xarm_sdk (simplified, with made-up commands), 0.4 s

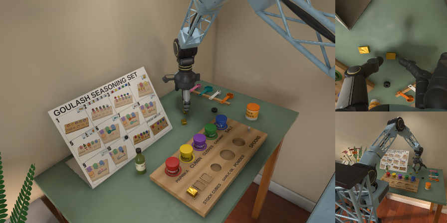R 814 -191 54, 0 0 -100, 75 -66 0, 41, tips 0 -33 176, 30 125 157, 0 31 178, -30 125 157. Camera 166 518 686, 60 -55 -58, -70 -72 -5
arm.set_servo_cartesian([813.8, -190.7, 53.7, 180.0, 0.0, 48.6])
arm.set_gripper_position(230)
arm.move_thumb(0.0, -33.2, 176.1)
arm.move_index(30.3, 124.7, 157.0)
arm.move_middle(0.0, 31.2, 178.1)
arm.move_ring(-30.3, 124.5, 156.9)

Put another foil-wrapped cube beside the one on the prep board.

arm.set_servo_cartesian([813.7, -190.1, 33.7, 180.0, 0.0, 49.1])
arm.set_gripper_position(228)
arm.move_thumb(0.0, -33.1, 176.2)
arm.move_index(30.3, 124.9, 156.8)
arm.move_middle(0.0, 31.1, 178.1)
arm.move_ring(-30.3, 124.1, 157.3)
